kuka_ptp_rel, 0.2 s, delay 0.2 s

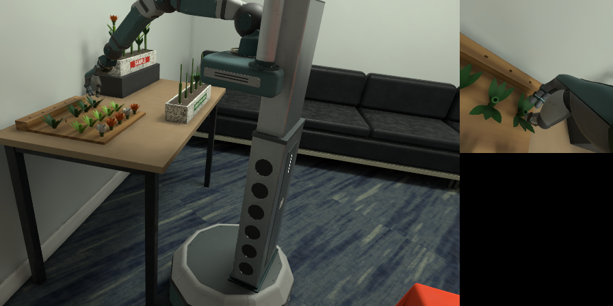R joints 2 77 58 7 0, 787 -7 838, 0 0 -100, 100 -3 0, 21, tips 15 29 124, 24 64 126, 6 65 126. Torso joints 752. Base. Camera -341 1052 1281, 34 -84 -43, -90 -42 11

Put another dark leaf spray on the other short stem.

PTP_REL {A1 -0.14, A2 1.61, A3 -1.32, A4 -0.28, A5 0.11}
GRIP(21.0)
